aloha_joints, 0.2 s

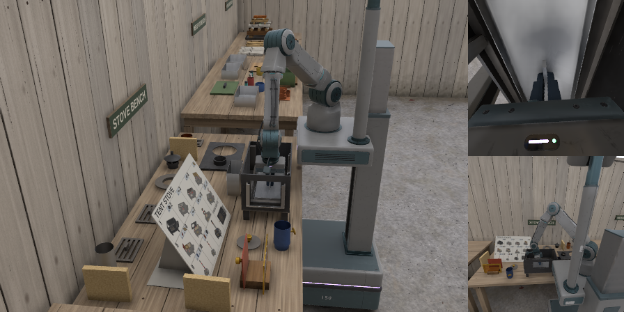R joints -46 44 18 118 -34 38 1, 276 321 758, 1 -27 -96, 100 0 1, 6. Torso joints 488. Base. Camera 206 1890 1625, 12 -89 -43, -99 -13 -2
[-0.798, 0.773, 0.312, 2.063, -0.599, 0.662, 0.021, 0.05, 0.488, 0.000, 0.000, 0.000]

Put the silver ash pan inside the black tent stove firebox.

[-0.803, 0.783, 0.307, 2.060, -0.604, 0.654, 0.027, 0.00, 0.488, 0.000, 0.000, 0.000]
